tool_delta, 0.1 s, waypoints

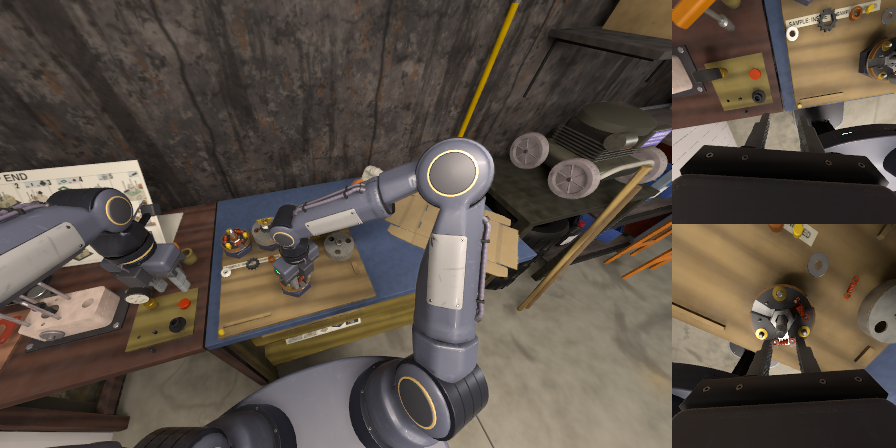R -97 584 322, 0 100 0, 67 0 75, 34. L -353 462 239, 0 100 0, 100 0 1, 40. Base. Camera 665, 0 74 67, 100 0 0

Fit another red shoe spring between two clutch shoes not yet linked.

R500500505500500500494 L500500500 B501499500
